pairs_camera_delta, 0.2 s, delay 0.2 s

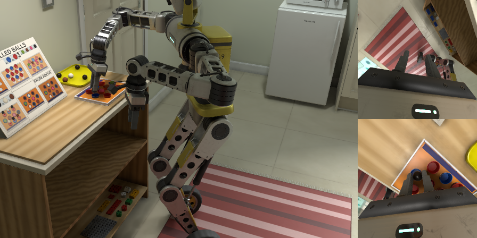R -389 -146 1877, -22 90 37, -50 -43 75, 24. L -161 11 1430, -13 89 44, -29 -46 84, 42. Base. Camera 851, 4 -88 -48

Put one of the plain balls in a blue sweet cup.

R: position x=+4 y=+21 z=+6 rotation rx=-0.1 ry=+0.0 rz=-0.2 grip=-2 | L: position x=+0 y=+0 z=+0 | base forward=+0 left=+0 turn_left=+0.0
